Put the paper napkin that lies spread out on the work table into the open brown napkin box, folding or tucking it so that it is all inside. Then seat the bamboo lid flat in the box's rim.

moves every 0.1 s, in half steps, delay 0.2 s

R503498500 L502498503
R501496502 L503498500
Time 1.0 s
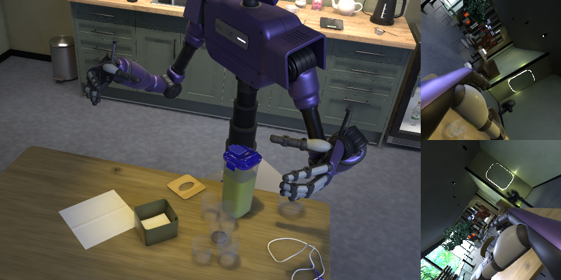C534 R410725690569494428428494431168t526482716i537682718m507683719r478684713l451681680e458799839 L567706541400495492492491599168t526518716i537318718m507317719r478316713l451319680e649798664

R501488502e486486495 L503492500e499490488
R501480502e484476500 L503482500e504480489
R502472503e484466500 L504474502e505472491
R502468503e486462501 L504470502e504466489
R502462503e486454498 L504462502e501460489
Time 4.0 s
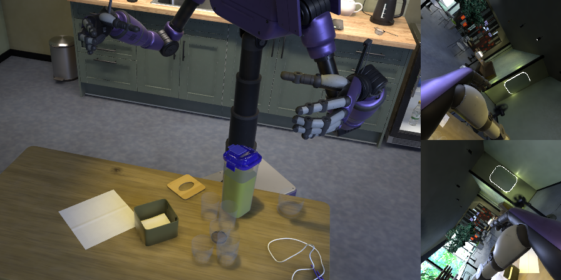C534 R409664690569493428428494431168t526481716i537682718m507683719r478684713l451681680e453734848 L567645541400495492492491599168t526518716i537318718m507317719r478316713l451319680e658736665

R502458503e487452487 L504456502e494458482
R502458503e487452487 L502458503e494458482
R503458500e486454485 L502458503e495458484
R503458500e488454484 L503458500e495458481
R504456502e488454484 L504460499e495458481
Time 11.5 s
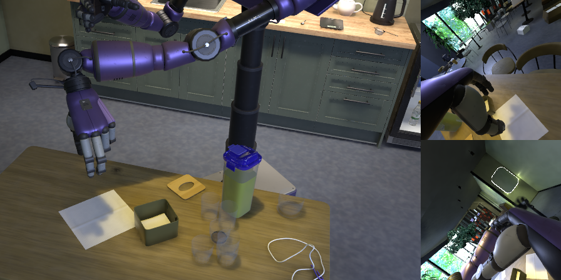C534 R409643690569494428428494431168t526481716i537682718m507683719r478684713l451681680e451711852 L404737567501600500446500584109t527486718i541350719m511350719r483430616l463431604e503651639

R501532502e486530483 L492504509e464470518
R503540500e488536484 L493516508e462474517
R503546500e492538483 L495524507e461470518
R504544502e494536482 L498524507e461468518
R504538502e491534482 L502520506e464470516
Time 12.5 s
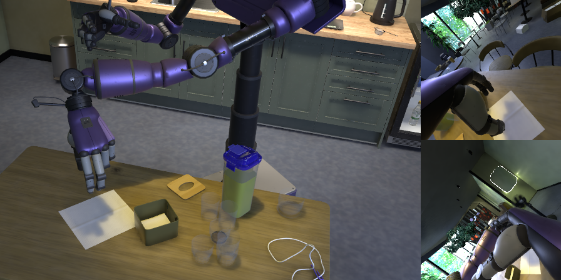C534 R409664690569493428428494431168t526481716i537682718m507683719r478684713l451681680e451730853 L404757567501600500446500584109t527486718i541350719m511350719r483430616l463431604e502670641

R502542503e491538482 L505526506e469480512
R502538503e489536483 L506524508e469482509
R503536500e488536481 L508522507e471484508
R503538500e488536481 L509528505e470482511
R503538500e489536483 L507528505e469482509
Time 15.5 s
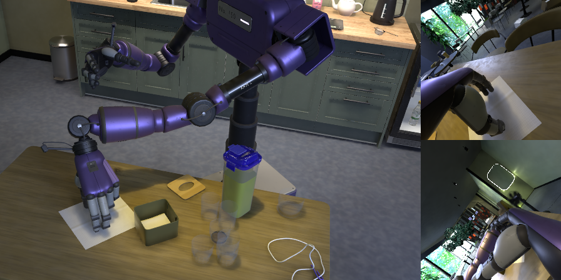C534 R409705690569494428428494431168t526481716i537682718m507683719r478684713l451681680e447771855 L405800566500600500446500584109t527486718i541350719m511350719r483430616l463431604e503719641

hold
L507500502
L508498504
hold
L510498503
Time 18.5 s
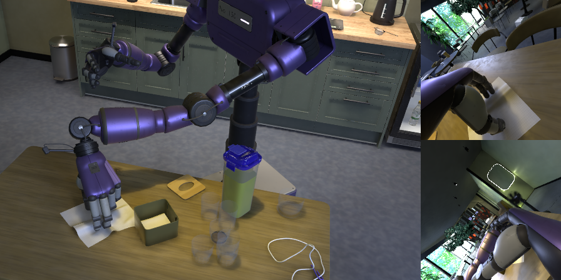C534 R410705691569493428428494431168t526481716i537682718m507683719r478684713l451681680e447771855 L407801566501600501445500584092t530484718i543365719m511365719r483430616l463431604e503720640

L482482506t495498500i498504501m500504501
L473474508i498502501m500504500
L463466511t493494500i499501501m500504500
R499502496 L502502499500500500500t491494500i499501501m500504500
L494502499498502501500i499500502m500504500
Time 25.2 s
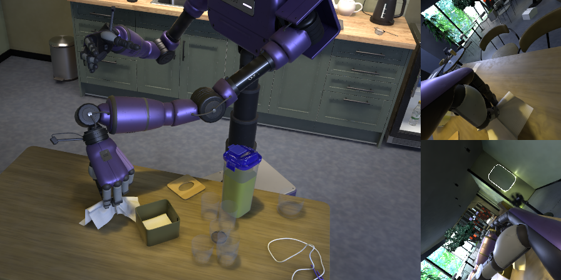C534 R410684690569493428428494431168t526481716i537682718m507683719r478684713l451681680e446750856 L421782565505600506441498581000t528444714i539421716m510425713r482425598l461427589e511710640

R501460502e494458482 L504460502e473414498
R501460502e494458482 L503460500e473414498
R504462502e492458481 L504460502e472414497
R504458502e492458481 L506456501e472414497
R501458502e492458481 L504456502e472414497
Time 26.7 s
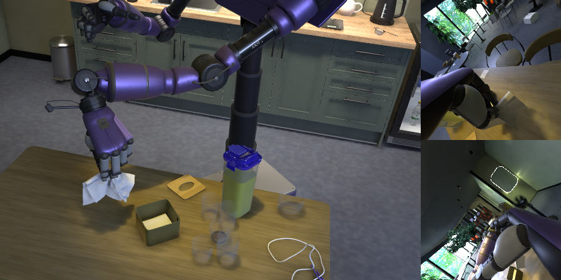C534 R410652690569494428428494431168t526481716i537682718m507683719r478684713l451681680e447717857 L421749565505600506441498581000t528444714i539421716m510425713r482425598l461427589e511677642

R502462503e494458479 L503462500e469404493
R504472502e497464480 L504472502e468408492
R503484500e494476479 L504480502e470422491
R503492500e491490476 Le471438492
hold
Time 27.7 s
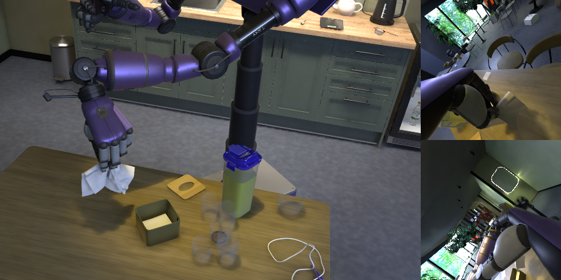C534 R410643690569494428428494431168t526481716i537682718m507683719r478684713l451681680e448707857 L421741565505600506441498581000t528444714i539421716m510425713r482425598l461427589e510667643

L506496501
hold
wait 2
L520496497494494505500e496484488
L536494494485488510500e523520484
L549496492480486513500e540540484
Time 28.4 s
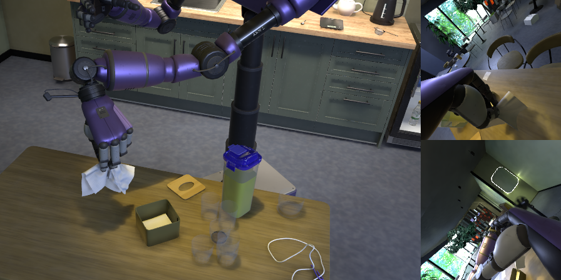C534 R410643690569494428428494431168t526481716i537682718m507683719r478684713l451681680e448707857 L421740565504600505440498580000t528444714i539421716m510425713r482425598l461427589e512670643

L557498488480484516500e540542489
L559500487481480515500
L558500490478478514500
L558500490477478513500
L559500492477478513500
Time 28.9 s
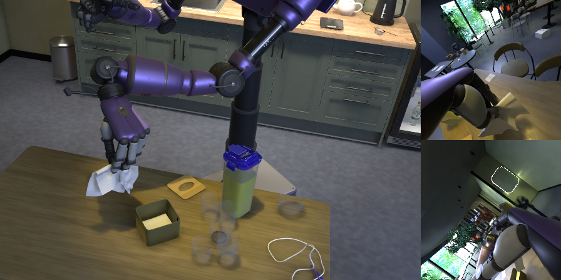C534 R410643690569493428428494431168t526481716i537682718m507683719r478684713l451681680e448707857 L434739561489598484429503570000t528444714i539421716m510425713r482425598l461427589e532691644

L560500489476478511500
L560502489476478511500
L558502490476478511500
L558502490475478514500
L558500490475478514500
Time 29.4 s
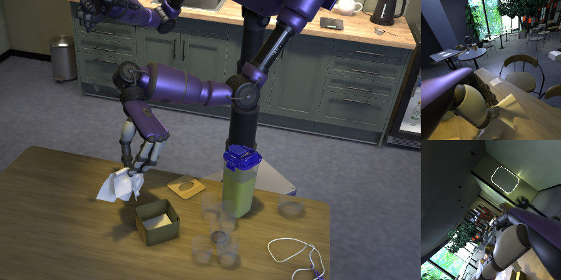C534 R410643690569493428428494431168t526481716i537682718m507683719r478684713l451681680e448707857 L449739557479589460416505554000t528444714i539421716m510425713r482425598l461427589e548705650

L557502491475478514500e517510505
L552502492477478513500e511506501
L548502490479480512500e504504505
L539500492483484508500
L531500494487488505500
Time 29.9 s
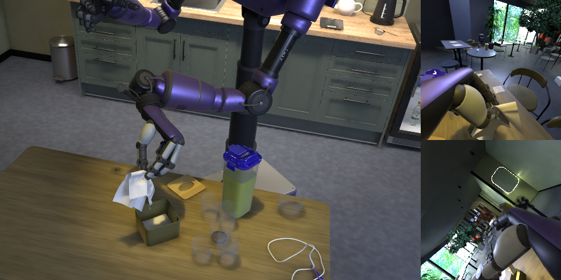C534 R410643690569494428428494431168t526481716i537682718m507683719r478684713l451681680e448707857 L464739553476574437407501537000t528444714i539421716m510425713r482425598l461427589e561712654

L518498496492492503500
hold
hold
hold
hold
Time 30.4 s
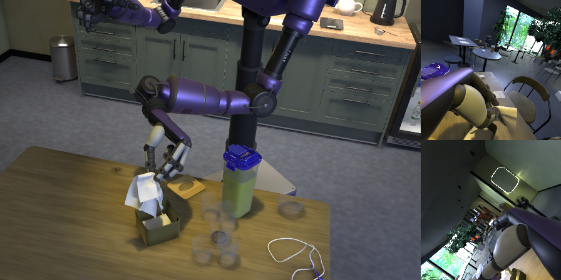C534 R410643690569494428428494431168t526481716i537682718m507683719r478684713l451681680e448707857 L469738551477568430405499530000t528444714i539421716m510425713r482425598l461427589e563713655

hold
L504496502
hold
L504496502
hold
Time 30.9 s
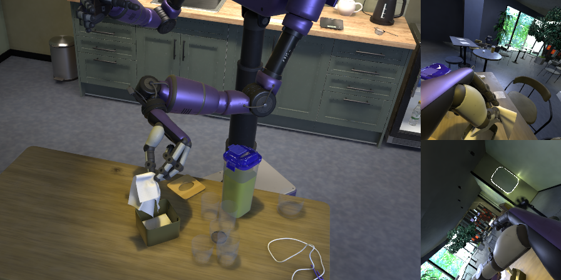C534 R410643690569494428428494431168t526481716i537682718m507683719r478684713l451681680e448707857 L469738551478568430404499530000t528444714i539421716m510425713r482425598l461427589e562713655

hold
hold
hold
hold
hold
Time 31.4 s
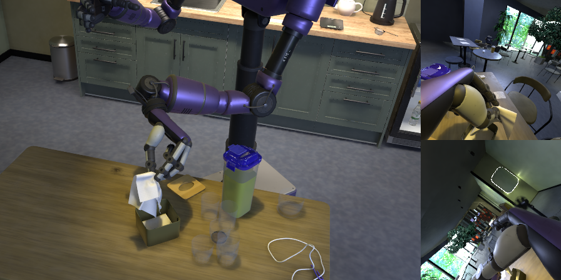C534 R410643690569494428428494431168t526481716i537682718m507683719r478684713l451681680e448707857 L469738551478568430404499530000t528444714i539421716m510425713r482425598l461427589e563713655

hold
hold
hold
L511524501497500500500
L518552501
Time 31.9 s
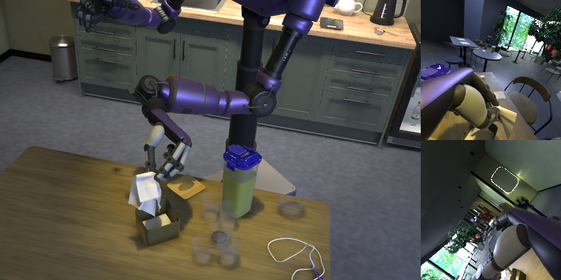C534 R410643690569494428428494431168t526481716i537682718m507683719r478684713l451681680e448707857 L469738551478568430404499530000t528444714i539421716m510425713r482425598l461427589e563713655

L524570501496500501500
L525570503494500502500e508504504
L526568507496500501500e507504502
L524562511497502500500e501502504
L523542523503502500500e499502508
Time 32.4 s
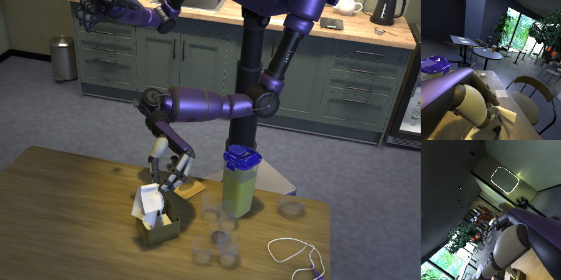C534 R410643690569494428428494431168t526481716i537682718m507683719r478684713l451681680e447707857 L474754551478565427404500529000t528444714i539421716m510425713r482425598l461427589e569717658

L524524537507500499500
L518512542510500497500
L514514537513500495500
L504516518516500495500
L497516502518498494500
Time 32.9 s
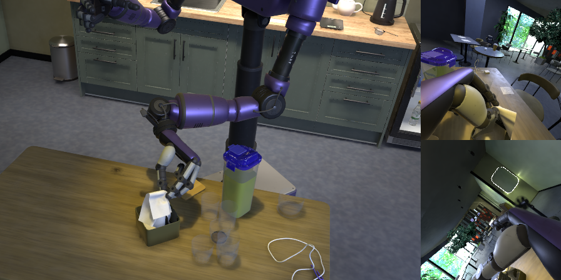C534 R410643690569493428428494431168t526481716i537682718m507683719r478684713l451681680e447707857 L479763559478568430405500530000t528444714i539421716m510425713r482425598l461427589e574720664

L495514497518498494500
L493514498519500495500
L494514499519500495500
L493514498521500494500
L493514498521500494500
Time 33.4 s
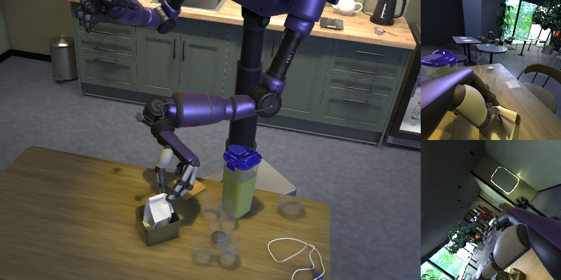C534 R410643690569494428428494431168t526481716i537682718m507683719r478684713l451681680e448707857 L478769561482580442404500529000t528444714i539421716m510425713r482425598l461427589e567717662

L493514498518500494500
L492516496516500495500
L491518495515500496500
L488518494516502498500
L488518494516502498500
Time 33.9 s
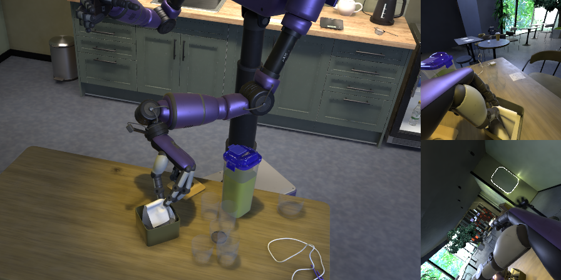C534 R410643690569494428428494431168t526481716i537682718m507683719r478684713l451681680e448707857 L476775561488589457404501529000t528444714i539421716m510425713r482425598l461427589e558713659

L488518494516500495500
L488518494515500496500
L488518494516500498500
L491518495516502498500
L488516494516502498500
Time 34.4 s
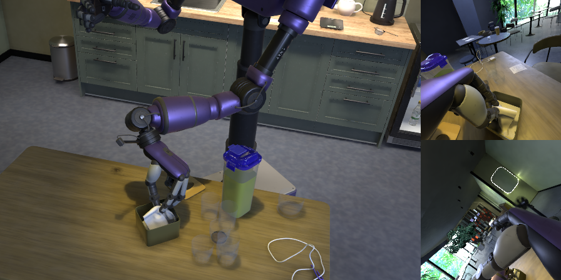C534 R409643690569494428427494431168t526481716i537682718m507683719r478684713l451681680e448707857 L472782560493595471404501529000t528444714i539421716m510425713r482425598l461427589e548706653

L489518496516500498500
L488518494516500498500
L489518496515502496500
L492514496513502497500
L495510497512500499500
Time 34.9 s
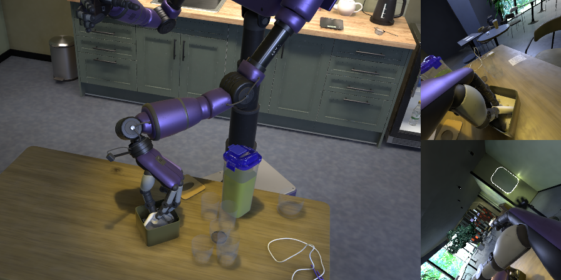C534 R410643690569494428427494432168t526481716i537682718m507683719r478684713l451681680e448707857 L468789558497599486404501529000t528444714i539421716m510425713r482425598l461427589e536695645

L499502498
hold
L507496505500502503500
hold
hold
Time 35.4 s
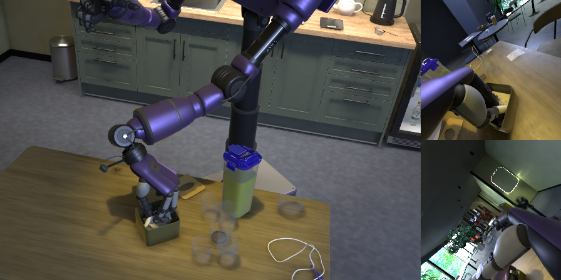C534 R410643690569494428428494431168t526481716i537682718m507683719r478684713l451681680e448707857 L467792558499600493404501529000t528444714i539421716m510425713r482425598l461427589e533691642

L503498500
hold
hold
hold
L504496502
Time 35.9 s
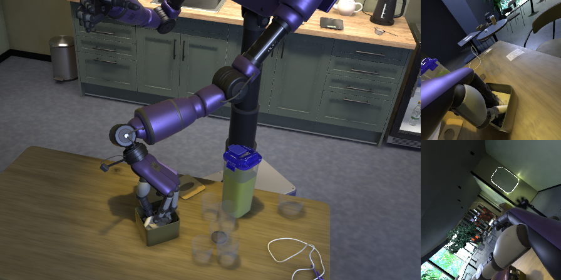C534 R410643690569494428428494431168t526481716i537682718m507683719r478684713l451681680e447707857 L467792558499600493404501529000t528444714i539421716m510425713r482425598l461427589e533691643

hold
hold
hold
hold
Lt501488497
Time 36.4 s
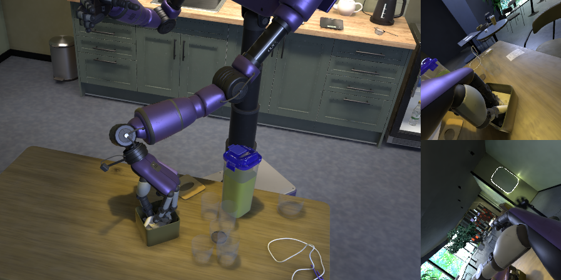C534 R410643690569494428428494431168t526481716i537682718m507683719r478684713l451681680e448707857 L467792558499600493404501529000t528444714i539421716m510425713r482425598l461427589e533691643

Lt500489498i499503498m500498500r500500501l501501502
Lt500492500i502489502m501485504r500500505l502502506
Lt499497503i502481503m501479505r500503513l502504512
Lt498502503i502479502m501478504r500504514l501502507
Li501483502m500483503l500501503
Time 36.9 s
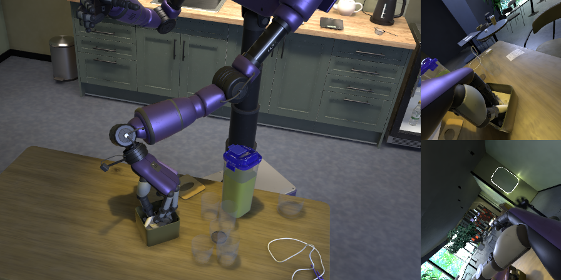C534 R410643690569494428428494431168t526481716i537682718m507683719r478684713l451681680e448707857 L467792558499600493404501529000t528438714i540414717m510415715r482426602l462429593e533691643

Li501491501m500488502r500501505l500500503
Li500497500m500494501l501501504
Lm500499500l501500503
L504486502l501500502
L504472502
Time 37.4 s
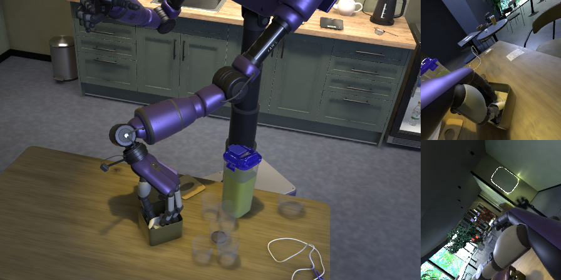C534 R410643690569494428428494431168t526481716i537682718m507683719r478684713l451681680e448707857 L467792558499600493404501529022t526442717i541394719m511393719r482430616l462432602e533691643

L503456500
L503444500
L502438499500500500500
L502438499500500500500e479470476
L502438503500502500500
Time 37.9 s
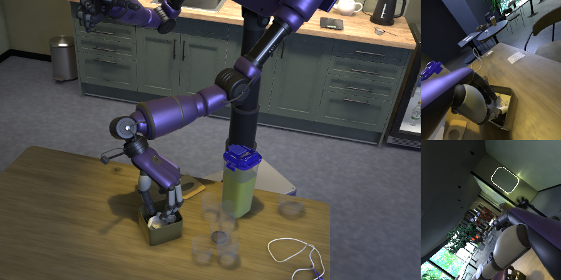C534 R410643690569493428428494431168t526481716i537682718m507683719r478684713l451681680e448707857 L467781559498600493405500530022t526443717i541394719m511393719r482430616l463431604e536695644

L506438508498504501500
L515450519495508504500
L523468536491514505500
L529480551488518507500
L534484560485522510500
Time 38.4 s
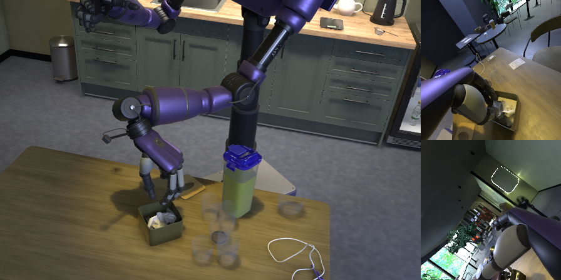C534 R409643690569493428428494431168t526481716i537682718m507683719r478684713l451681680e448707857 L468766562493599490407497535022t526443717i541394719m511393719r482430616l463431604e547703648

L537486563483524511500e580548537
L536486566485524510500e583542534
L535486564485524510500e580534531
L534488560486522508500e574526526
L531490552489518509500e562518520
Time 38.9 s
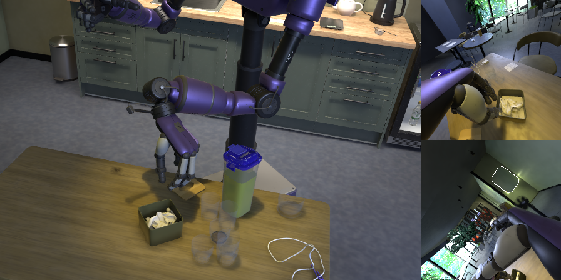C534 R410643690569493428428494431168t526481716i537682718m507683719r478684713l451681680e447707857 L476760578478595479418494557022t526442717i541394719m511393719r482430616l463431604e577720661

L524492540491514507500
L517494528494510505500
L508496514
hold
L500500500502500499500
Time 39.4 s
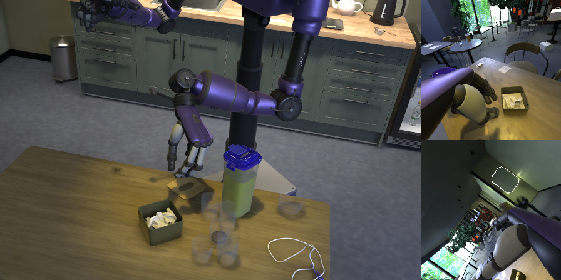C534 R410643690569494428428494431168t526481716i537682718m507683719r478684713l451681680e447707857 L482758589467591473428495569022t526442717i541394719m511393719r482430616l463431604e594724667

hold
Lt500501501i500498501m500501500
Lt500513503i500482504m499509493
Lt500537504i496456505m498529465
Lt500557501i490442500m499528436
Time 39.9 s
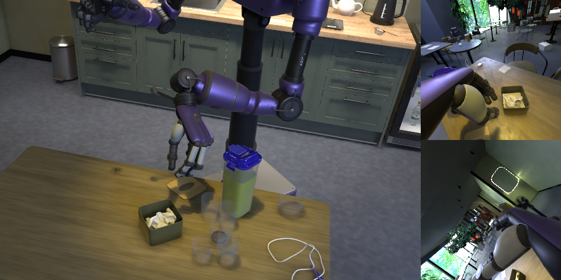C534 R410643690569494428428494431168t526481716i537682718m507683719r478684713l451681680e448707857 L482758589468591474428495569024t526444718i541392720m511394719r482430616l463431604e593724667

Lt501557496i487449494m501515429
Lt501537494i490470493m502502459
Lt500517496m501501484
Lm501499493
hold
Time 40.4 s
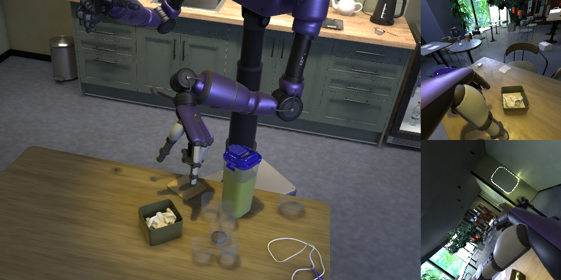C534 R410643690569494428428494431168t526481716i537682718m507683719r478684713l451681680e448707857 L482758589468591474428494569117t526515717i527319718m511425636r482430616l463431604e593724667

hold
hold
hold
hold
hold
hold
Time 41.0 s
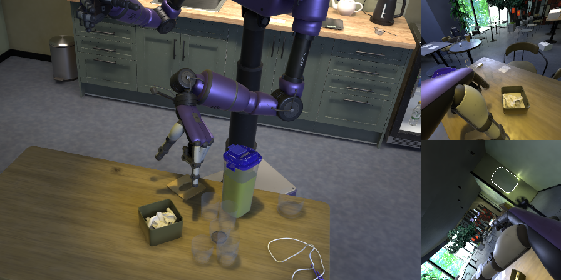C534 R410643690569494428428494431168t526481716i537682718m507683719r478684713l451681680e448707857 L482758589468591474428495569121t526519716i527318717m511424630r482430616l463431604e593724667

hold
hold
hold
hold
hold
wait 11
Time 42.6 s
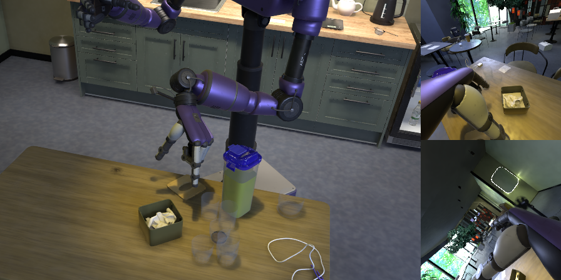C534 R410643690569494428428494431168t526481716i537682718m507683719r478684713l451681680e448707857 L482758589468591474428495569121t526519716i527318717m511424630r482430616l463431604e593724667

hold
hold
hold
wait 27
L500500510502508496500t500492502i499510502
L499504521505518493500t500484502i499518502
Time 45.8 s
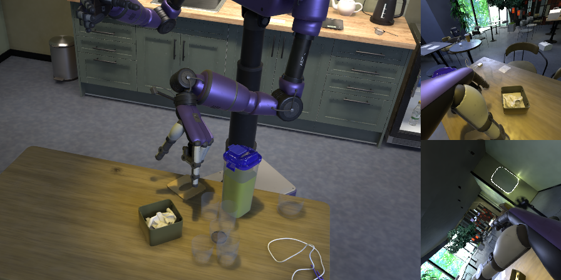C534 R410643690569494428428494431168t526481716i537682718m507683719r478684713l451681680e448707857 L482758589468591474428495569121t526519716i527318717m511424630r482430616l463431604e593724667

L498506527505524493500t500485501i500516501
L498506530505526493500t500490500i500511500
L497508532508526494500t500491499i500511500e503494475
L496508531509526493500t500490500i500512500
L496506531509528493500t500490500i500511500
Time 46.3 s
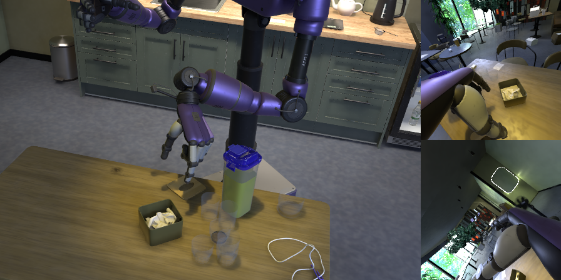C534 R410643690569493428428494431168t526481716i537682718m507683719r478684713l451681680e448707857 L481760597470594485444495583089t526498718i526342720m511424630r482430616l463431604e599723664

L496506531507528492500t500489500i500511500
L496506531508528494500t500490500i500512500
L496506531509526493500t500490500i500512500
L496508531508526494500t500490500i500512499
L498508530508528494500t500490500i500512491e495492471
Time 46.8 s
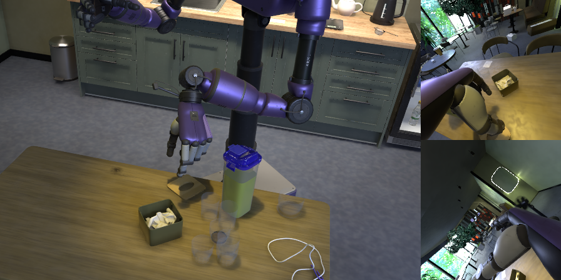C534 R410643690569494428428494431168t526481716i537682718m507683719r478684713l451681680e448707857 L479763606477597499467493594062t526481718i526362720m511424630r482430616l463431604e603723659

L503510526506528495500t500490500i501512485e503492468
L507510522505528496500t500490496i502511482e509492470
L513512523505528496500t500490489i502510488
L518512519503528498500t501490484i501503494
L519514518502528499500t500496491i500502499
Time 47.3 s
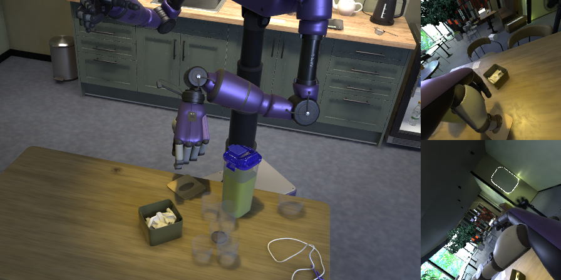C534 R410643690569494428428494431168t526481716i537682718m507683719r478684713l451681680e448707857 L480766614484598508493490599034t527464713i529383699m511424630r482430616l463431604e610721653

L520514515502528499500t501496493i500502500
L521516517503528498500t501496492i500502500
L519516518503528498500
L518514516502528499500t501497497e523482462
L521514517502528499500t501497500
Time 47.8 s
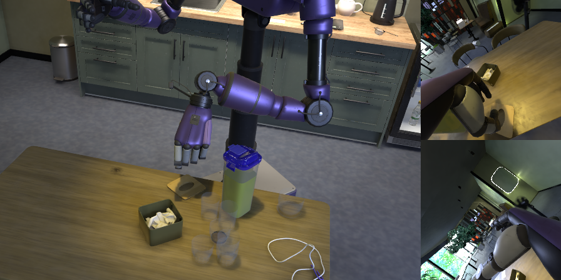C534 R410643690569494428428494431168t526481716i537682718m507683719r478684713l451681680e448707857 L485771619491599513521489597024t528455696i529385698m511424630r482430616l463431604e622718646

L521514517502528499500t501496500
L519514518502528499500
L519514518502528499500t500500499i500501500
L519514518503528498500t500499500
L519516518503528498500
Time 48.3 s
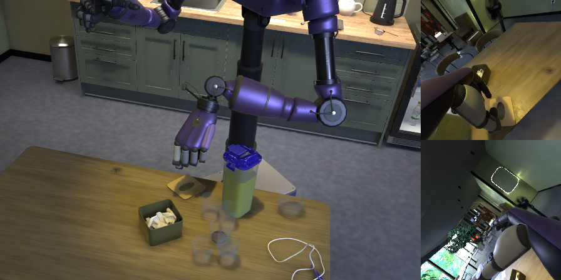C534 R410643690569493428428494431168t526481716i537682718m507683719r478684713l451681680e448707857 L490775624498599515547488588020t529451695i529385698m511424630r482430616l463431604e633712637

L519516518502528499500
L521522517502526499500
L520528515503522500500
L519538511503516500500e501488479
L519542508503512500500
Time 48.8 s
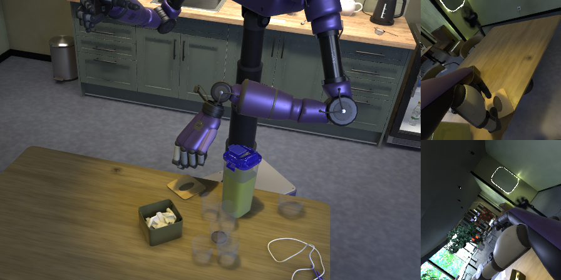C534 R410643690569494428428494431168t526481716i537682718m507683719r478684713l451681680e448707857 L495781629506599515568485572019t529451696i529386698m511424630r482430616l463431604e640706630

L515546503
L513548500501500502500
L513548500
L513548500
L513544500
